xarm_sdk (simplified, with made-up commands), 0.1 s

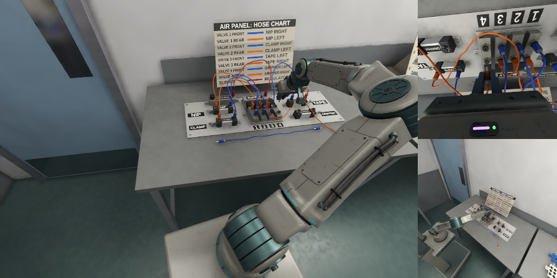R 573 -405 119, 45 -8 -89, 15 99 -1, 13. Base. Camera -3 127 657, 61 -19 -77, -30 -96 0
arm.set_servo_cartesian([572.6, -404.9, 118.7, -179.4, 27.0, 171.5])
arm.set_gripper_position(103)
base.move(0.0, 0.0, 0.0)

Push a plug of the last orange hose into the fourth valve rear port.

arm.set_servo_cartesian([585.7, -406.8, 103.9, -179.5, 27.1, 171.1])
arm.set_gripper_position(1)
